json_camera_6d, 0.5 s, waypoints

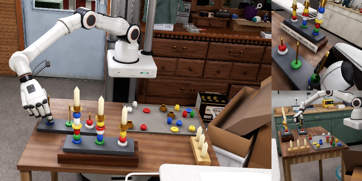R -406 125 1492, 25 81 53, 36 44 -83, 15, tips 21 42 176, 22 91 178, 10 64 89, -14 61 80, -31 59 73. Camera 874, 8 -89 -45
{"arm": {"position": [-0.406, 0.125, 1.492], "rotation": [0.900, -0.397, 0.179, 0.356, 0.435, -0.827], "gripper": 0.015, "thumb": [0.021, 0.042, 0.176], "index": [0.022, 0.091, 0.178], "middle": [0.010, 0.064, 0.089], "ring": [-0.014, 0.061, 0.080], "little": [-0.031, 0.059, 0.073]}}

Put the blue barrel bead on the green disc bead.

{"arm": {"position": [-0.398, 0.040, 1.449], "rotation": [0.900, -0.396, 0.180, 0.357, 0.435, -0.827], "gripper": 0.020, "thumb": [0.022, 0.037, 0.176], "index": [0.022, 0.096, 0.178], "middle": [0.009, 0.063, 0.096], "ring": [-0.014, 0.059, 0.087], "little": [-0.030, 0.055, 0.079]}}
